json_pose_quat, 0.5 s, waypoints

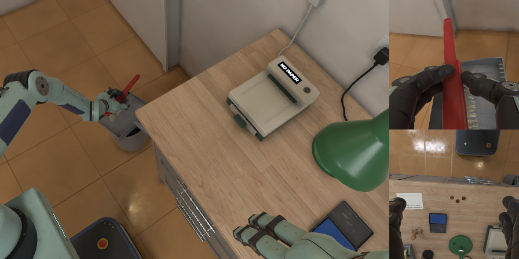R 497 -244 1284, 0 0 -100, 0 100 0, 152, tips 0 -92 177, 15 90 178, -15 90 178. L 601 654 429, 60 38 -70, 35 -91 -20, 18, tips 0 22 176, 15 -9 176, -15 -28 178. Camera 378 -131 1737, 29 30 -91, 80 -59 6
{"right": {"position": [0.497, -0.244, 1.284], "rotation": [0.000, 0.000, 1.000, 0.000], "gripper": 0.152, "thumb": [0.000, -0.092, 0.177], "index": [0.015, 0.090, 0.178], "middle": [-0.015, 0.090, 0.178]}, "left": {"position": [0.601, 0.654, 0.429], "rotation": [0.160, -0.913, -0.131, -0.352], "gripper": 0.018, "thumb": [0.000, 0.022, 0.176], "index": [0.015, -0.009, 0.176], "middle": [-0.015, -0.028, 0.178]}}

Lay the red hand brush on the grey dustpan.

{"right": {"position": [0.498, -0.244, 1.284]}, "left": {"position": [0.601, 0.654, 0.366], "rotation": [0.153, -0.915, -0.114, -0.354], "gripper": 0.003, "thumb": [0.000, 0.001, 0.166], "index": [0.015, -0.011, 0.177], "middle": [-0.015, 0.002, 0.165]}}
